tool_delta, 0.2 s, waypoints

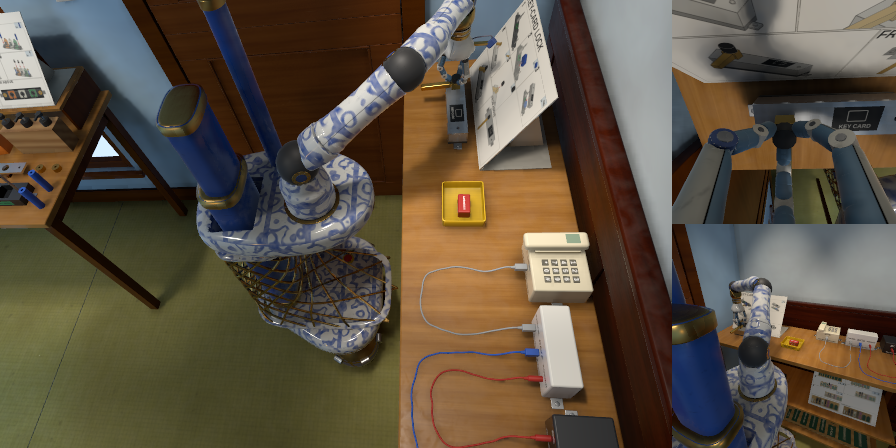R 202 1007 1127, 0 100 1, -60 0 -80, 21, tips 0 -18 146, 16 10 146, -16 9 146. Base. Camera 1097, -14 84 53, 99 16 0

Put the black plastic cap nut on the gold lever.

R500500505500500500485t500513494i485491492m517490491 B500500500
